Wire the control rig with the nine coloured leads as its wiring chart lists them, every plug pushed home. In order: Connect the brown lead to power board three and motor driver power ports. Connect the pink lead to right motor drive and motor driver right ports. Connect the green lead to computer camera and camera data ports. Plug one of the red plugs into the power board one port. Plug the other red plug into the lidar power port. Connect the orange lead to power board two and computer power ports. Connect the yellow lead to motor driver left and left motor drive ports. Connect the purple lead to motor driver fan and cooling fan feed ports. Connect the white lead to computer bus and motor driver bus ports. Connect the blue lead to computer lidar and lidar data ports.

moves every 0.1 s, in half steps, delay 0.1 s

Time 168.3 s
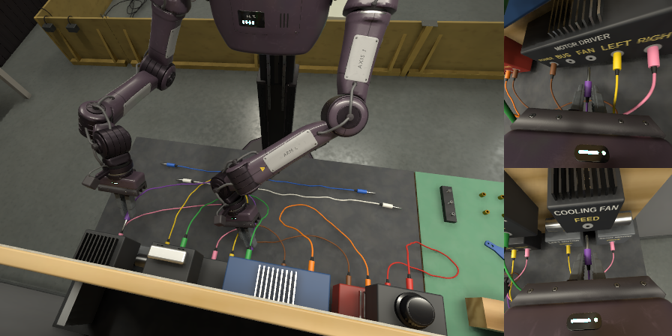C562 R404675311490582443402501517013e416650421 L487709296528572437413547515013e547633358

R494498481 L497500476
R495500479 L496498478
R497498483 L497498483
R499496484 L500498486
R500496483 L500496483
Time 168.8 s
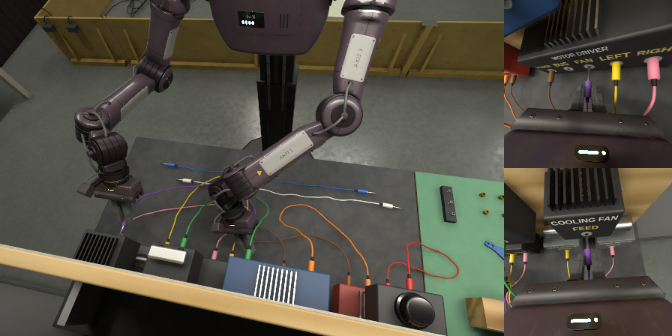C562 R402675306490582443402501517013e415649417 L485709291528572437413547515013e543630357

R499498477 L500498476
R498498474 L498498472
R497498473 L498498472
R497498473 L497498473
R498498472 L498500472
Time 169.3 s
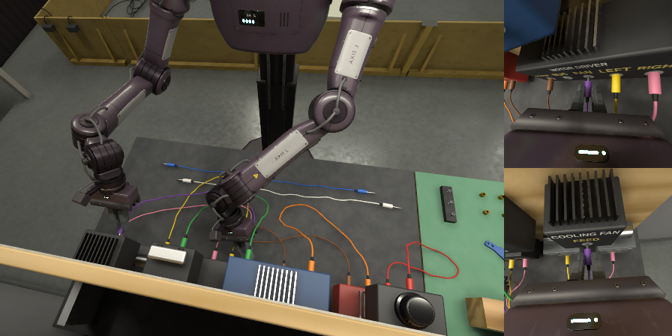C562 R401675301490582444401500517013e414647412 L485709286528573437413547515013e537628358

R498498474 L498500474
R498498482 L499498480
R500498486497500501500 L499498484
R501498491 L500498490
R504498498 L502498497
